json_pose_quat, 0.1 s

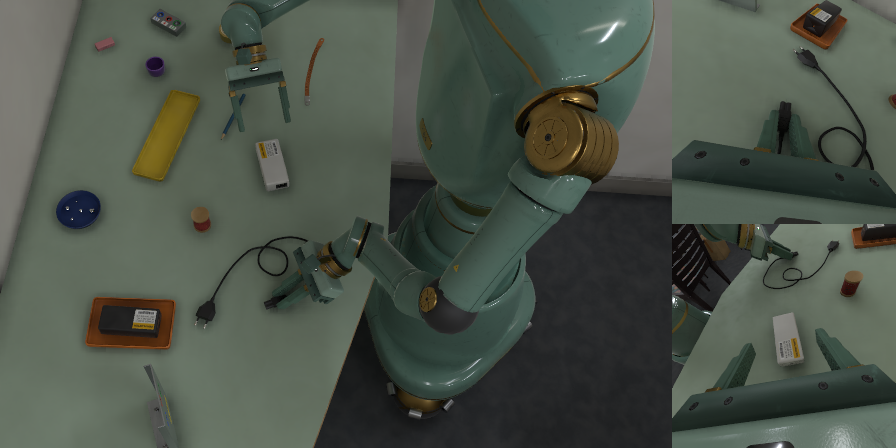R 405 -222 100, -1 80 -61, 100 1 -1, 85. L 448 136 17, 78 10 -62, 13 -99 0, 17. Base. Camera 546 823 1551, -14 -47 -87, -97 24 2
{"right": {"position": [0.405, -0.222, 0.100], "rotation": [0.317, -0.632, -0.635, -0.310], "gripper": 0.085}, "left": {"position": [0.448, 0.136, 0.017], "rotation": [0.026, -0.898, -0.059, -0.435], "gripper": 0.017}, "base": [0.000, 0.000, 0.000]}

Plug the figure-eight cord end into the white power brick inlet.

{"right": {"position": [0.404, -0.222, 0.100]}, "left": {"position": [0.446, 0.134, 0.029], "rotation": [0.021, -0.897, -0.047, -0.439], "gripper": 0.000}}
